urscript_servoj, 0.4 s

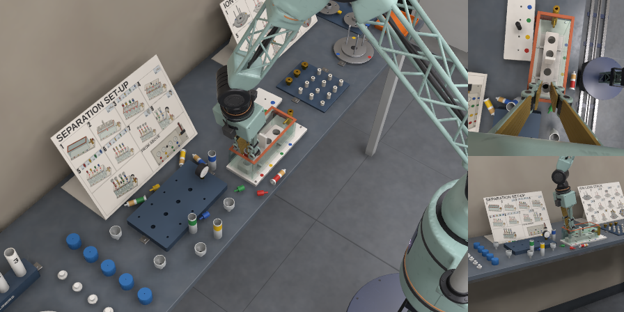R joints -17 39 118 -25 30 -50, 669 124 92, 0 -22 -97, -100 1 0, 23. Torso joints 160. Camera 30 1064 1492, 37 -50 -78, -80 -60 1
servoj([-0.3021, 0.6785, 2.0551, -0.4365, 0.5221, -0.8676])
rq_move(222)
set_torso([0.160])

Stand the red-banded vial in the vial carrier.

servoj([-0.3018, 0.6802, 2.0568, -0.4380, 0.5159, -0.8659])
rq_move(226)
